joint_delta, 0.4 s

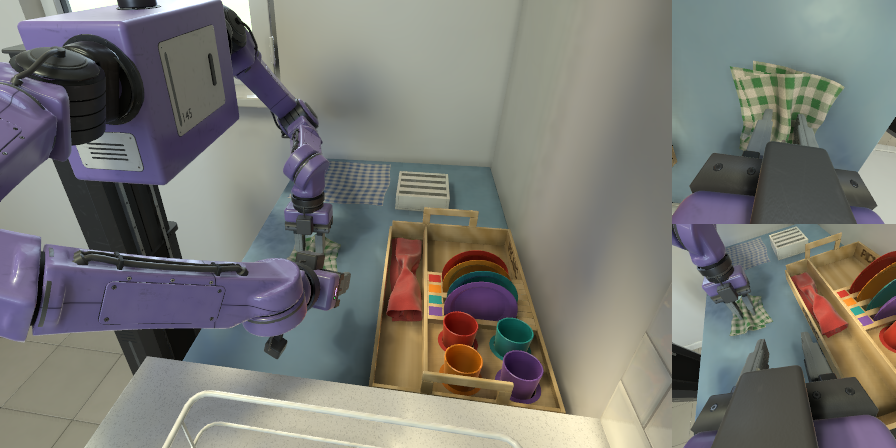R joints 71 84 76 119 -27 -40 -82, 394 -189 957, 15 83 -53, 98 -18 0, 48. L joints 29 28 108 116 -106 -113 22, 310 24 835, 1 -7 -100, -100 1 -1, 33. Torso joints 843. Base. Camera 512 -716 1405, -16 83 -54, 98 18 -2

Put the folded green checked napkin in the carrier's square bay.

R500500500500500500501500 L500501500497500505495494 B500500500
